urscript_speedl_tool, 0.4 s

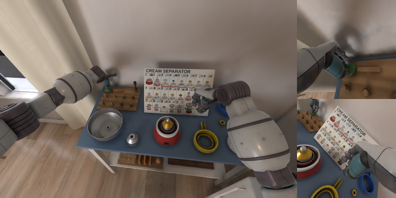R 237 624 460, 0 100 -1, -24 1 97, 26, tips 21 35 153, 34 82 154, 9 81 154. L -359 757 783, -1 100 2, 35 2 -94, 16, tips 22 -39 153, 34 -76 155, 9 -76 154. Base. Camera 810, -4 76 65, 100 6 0

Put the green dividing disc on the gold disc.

speedl(in_tool([0.000, 0.000, 0.000, 0.00, 0.00, 0.00]), a=5) # right
rq_move(198) # right
set_thumb([0.000, 0.000, 0.000]) # right
set_index([0.000, 0.000, 0.000]) # right
set_middle([0.000, 0.000, 0.000]) # right
speedl(in_tool([0.000, 0.000, -0.019, 0.00, 0.00, 0.00]), a=5) # left
rq_move(253) # left
set_thumb([0.000, -0.004, 0.000]) # left
set_index([0.000, 0.002, 0.000]) # left
set_middle([0.000, 0.000, 0.000]) # left
set_base([0.000, 0.000, 0.000])
